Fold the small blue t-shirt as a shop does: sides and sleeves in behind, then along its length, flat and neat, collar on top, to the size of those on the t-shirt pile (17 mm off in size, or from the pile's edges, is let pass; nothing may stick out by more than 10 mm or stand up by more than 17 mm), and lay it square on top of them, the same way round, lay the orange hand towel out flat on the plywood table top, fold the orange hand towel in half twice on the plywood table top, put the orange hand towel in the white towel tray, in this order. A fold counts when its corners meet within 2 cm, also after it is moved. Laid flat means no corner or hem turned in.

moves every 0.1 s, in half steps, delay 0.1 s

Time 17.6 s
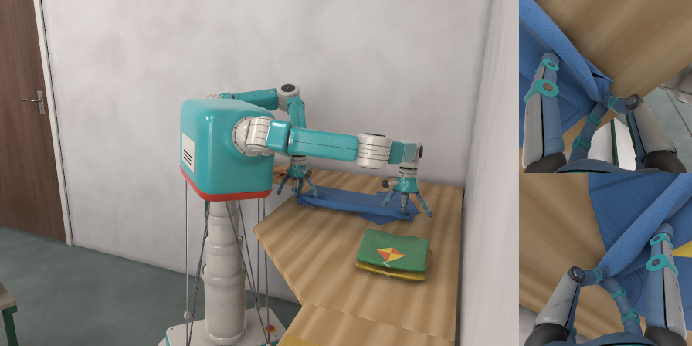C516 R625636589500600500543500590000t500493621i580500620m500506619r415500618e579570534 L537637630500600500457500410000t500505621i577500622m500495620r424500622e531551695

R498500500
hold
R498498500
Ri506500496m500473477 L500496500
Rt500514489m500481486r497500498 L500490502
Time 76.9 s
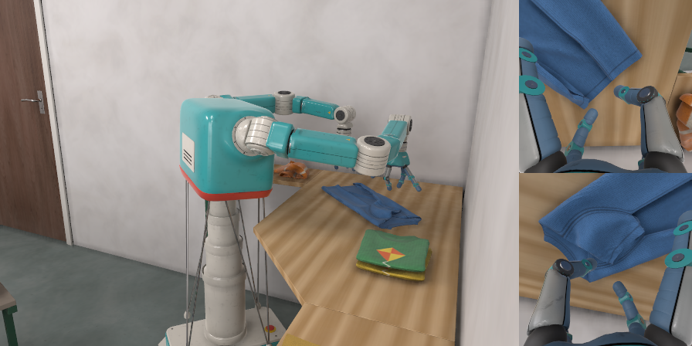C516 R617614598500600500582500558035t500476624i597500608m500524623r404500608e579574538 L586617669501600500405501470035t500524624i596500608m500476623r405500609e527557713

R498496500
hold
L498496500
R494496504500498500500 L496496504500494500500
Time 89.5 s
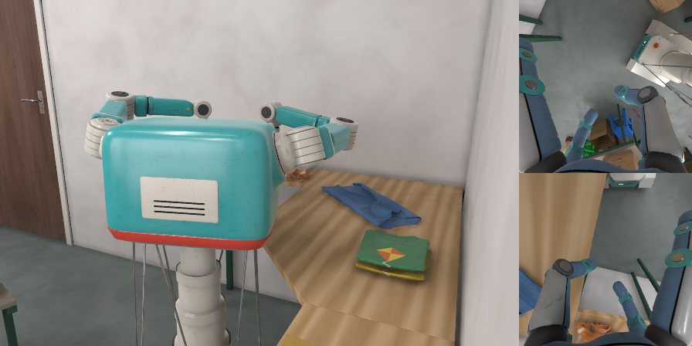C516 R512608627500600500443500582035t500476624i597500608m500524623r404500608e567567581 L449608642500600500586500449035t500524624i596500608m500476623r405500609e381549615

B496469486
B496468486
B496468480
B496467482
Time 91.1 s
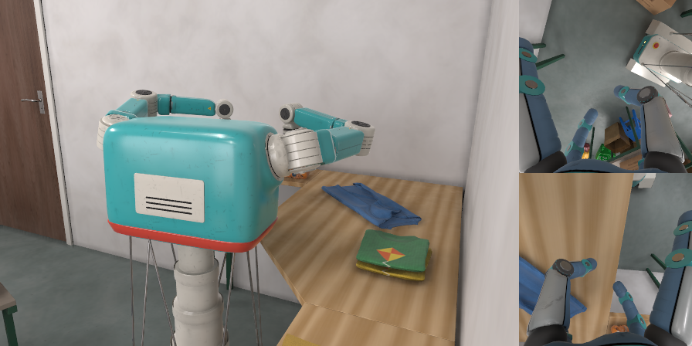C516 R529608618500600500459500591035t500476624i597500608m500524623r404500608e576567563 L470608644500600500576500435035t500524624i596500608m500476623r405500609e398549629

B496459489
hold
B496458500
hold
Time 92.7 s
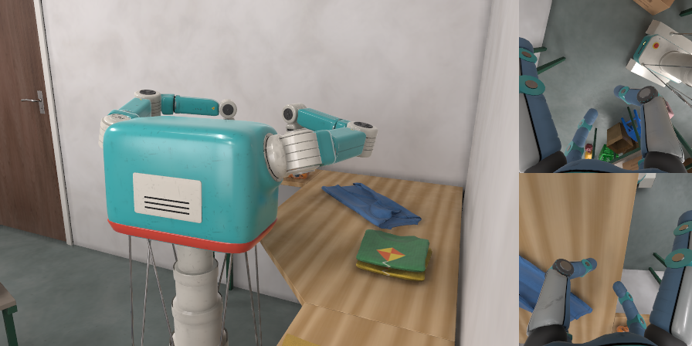C516 R531608617500600500461500592035t500476624i597500608m500524623r404500608e576567561 L472609644500600500574500433035t500524624i596500608m500476623r405500609e400549630

hold
hold
hold
hold
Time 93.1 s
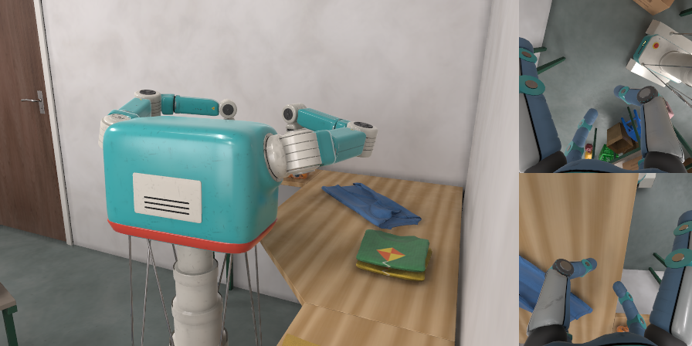C516 R531608617500600500461500592035t500476624i597500608m500524623r404500608e576567561 L472609644500600500574500433035t500524624i596500608m500476623r405500609e400550630

hold
hold
L500496498500466500500
L500496498500430500500
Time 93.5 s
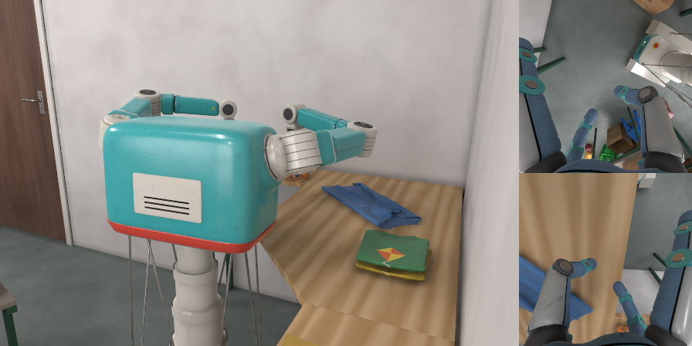C516 R531608617500600500461500592035t500476624i597500608m500524623r404500608e576567561 L472609644500600500574500433035t500524624i596500608m500476623r405500609e400550630

L498498498500416500500
L498498498500416500500
L500496500500416500500
L500496500500416500500
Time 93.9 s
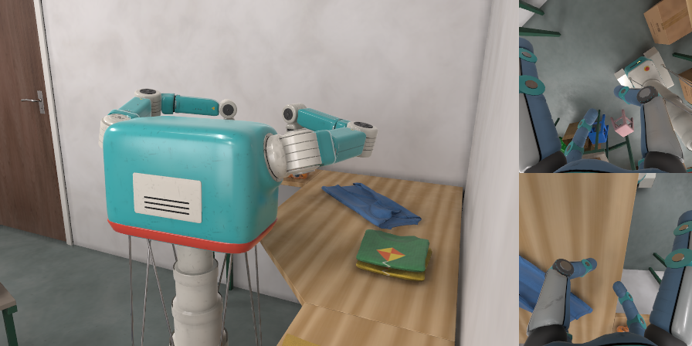C516 R531608617500600500461500592035t500476624i597500608m500524623r404500608e576567561 L472609644500600500599500484035t500524624i596500608m500476623r405500609e400549630

L500498498500416500500
L498496498500416500500
L500496498500416500500e500484496
L500496498502416500500
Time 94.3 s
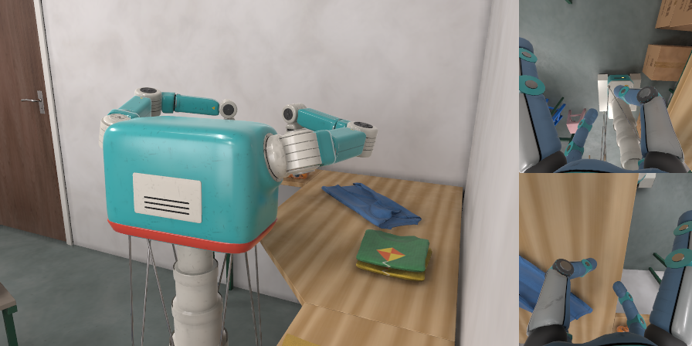C516 R531608617500600500461500592035t500476624i597500608m500524623r404500608e576567561 L472608644500600500586500551035t500524624i596500608m500476623r405500609e401546629

L500496498502416500500
L498498498500422498500
L498498498500450498500
L500496498500482500500
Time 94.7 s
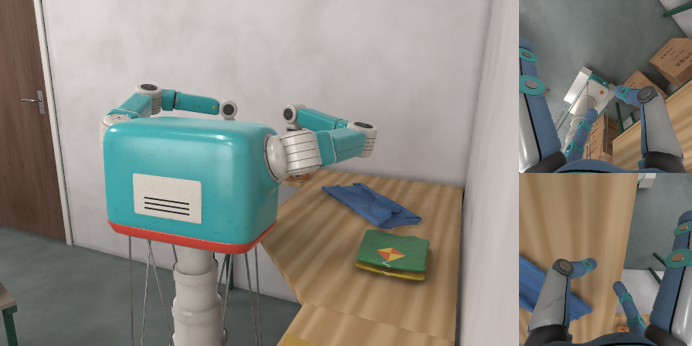C516 R531608617500600500461500592035t500476624i597500608m500524623r404500608e576567561 L472609644501600500548499588035t500524624i596500608m500476623r405500609e401545629

L500496498
hold
L498498500500500500500 B499500500
B492500500
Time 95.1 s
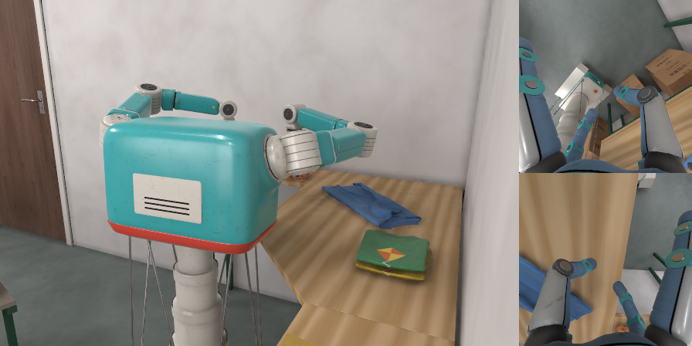C516 R531608617500600500461500592035t500476624i597500608m500524623r404500608e576567561 L472609644500600500541500591035t500524624i596500608m500476623r405500609e401545629

B481500500
B477501496
B484501493
B494501491
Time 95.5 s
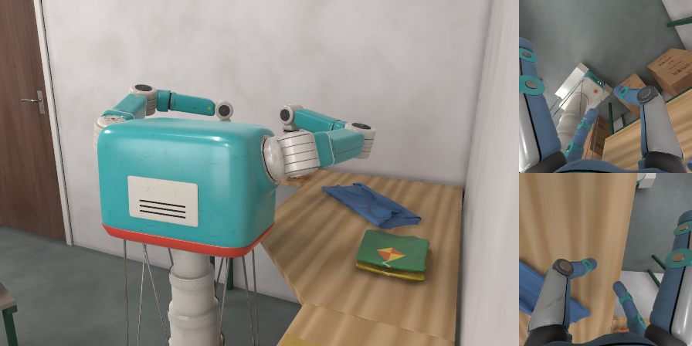C516 R528608611500600500460500592035t500476624i597500608m500524623r404500608e573567556 L468608638501600500539500592035t500524624i596500608m500476623r405500609e398545622

B499501487
B500501480
L498492492 B500500472
R498494494 B500499463
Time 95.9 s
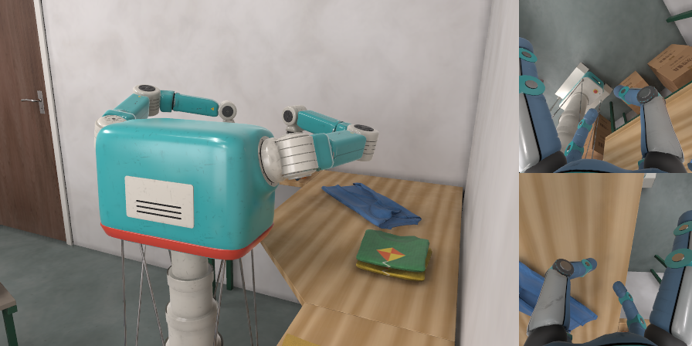C516 R532608606500600500465500594035t500476624i597500608m500524623r404500608e575567548 L474609636500600500544500590035t500524624i596500608m500476623r405500609e404545625

L502498500 B500498453
R504500500 B500497444
R502498498 L502498498 B500495438
B500492434
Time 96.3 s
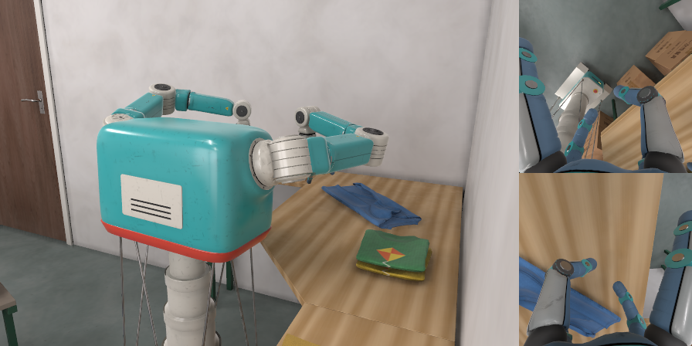C516 R543608596500600500477500597035t500476624i597500608m500524623r404500608e578567534 L489608633500600500555500583035t500524624i596500608m500476623r405500609e416545630

L502498500 B500490430
B501487425
R502498498 B501484424
R502498498 B501481426
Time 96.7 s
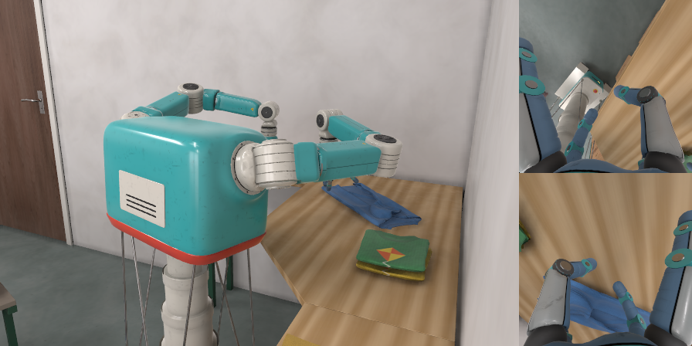C516 R557608576500600500498500600035t500476624i597500608m500524623r404500608e578567508 L513608624501600500572500569035t500524624i596500608m500476623r405500609e442545637

B502479425
B503476421
B504473427
B505470437
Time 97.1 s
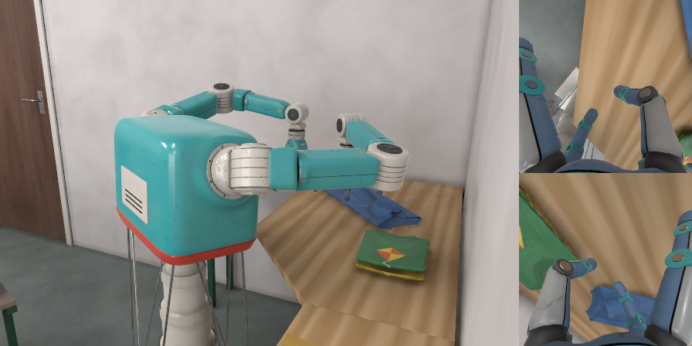C516 R570608547500600500525500597035t500476624i597500608m500524623r404500608e570567473 L540608605500600500588500548035t500524624i596500608m500476623r405500609e479545637

B505467448
B504464460
B503462467
B502461468
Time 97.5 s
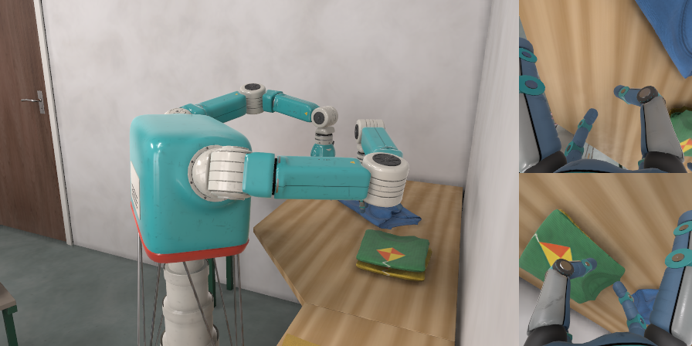C516 R575609529500600500541500591035t500476624i597500608m500524623r404500608e564567459 L555609591500600500595500532035t500524624i596500608m500476623r405500609e496545634

B502459475
L498498500 B501457482
R498496502 B501456492
L496496502 B503455499
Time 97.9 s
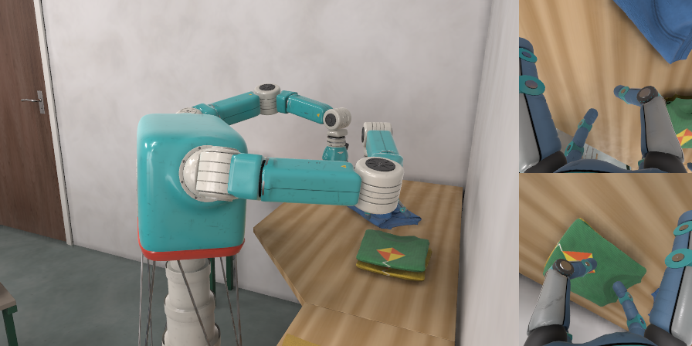C516 R577609519500600500550500587035t500476624i597500608m500524623r404500608e559567450 L563609583500600500597500523035t500524624i596500608m500476623r405500609e508545630

B511455501
B521455513
B525455519
B518455521
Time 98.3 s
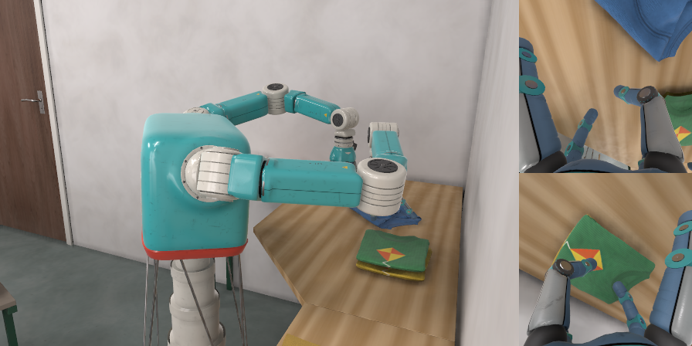C516 R581608516500600500553500585035t500476624i597500608m500524623r404500608e561567447 L570608580501600500598499519035t500524624i596500608m500476623r405500609e518545630

hold
L490492497
R494496506
hold
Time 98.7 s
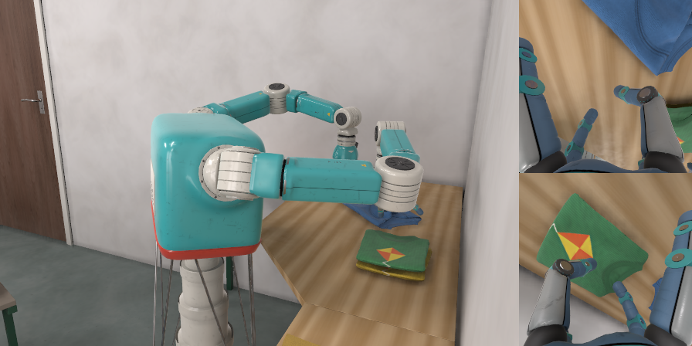C516 R585608524500600500548500588035t500476624i597500608m500524623r404500608e569567453 L570608587501600500597499525035t500524624i596500608m500476623r405500609e516545633

hold
hold
hold
hold
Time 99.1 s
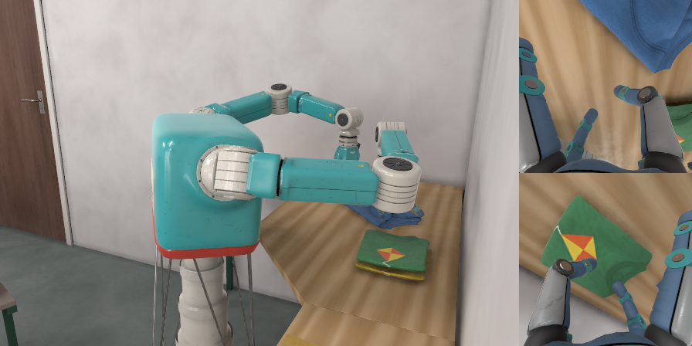C516 R586608520500600500550500586035t500476624i597500608m500524623r404500608e568567451 L572609584500600500598500522035t500524624i596500608m500476623r405500609e518545632

hold
hold
L502496498500508500500 B500500500
L506496494500518500500
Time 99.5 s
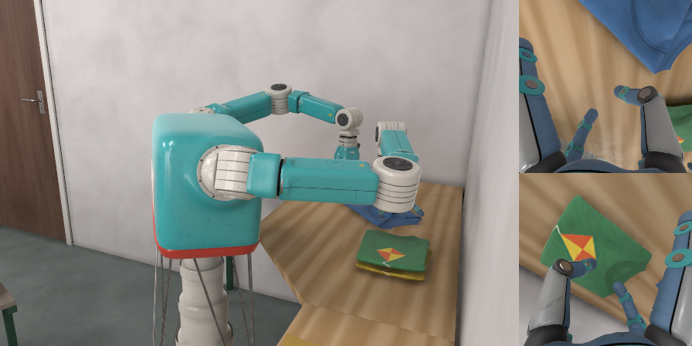C516 R586608521500600500550500586035t500476624i597500608m500524623r404500608e568567451 L572609585500600500597500522035t500524624i596500608m500476623r405500609e518545632

L513498489500528500500
R498498498 L519500489502534500500
R498496498 L519500487502538500500
L519502487500538500500
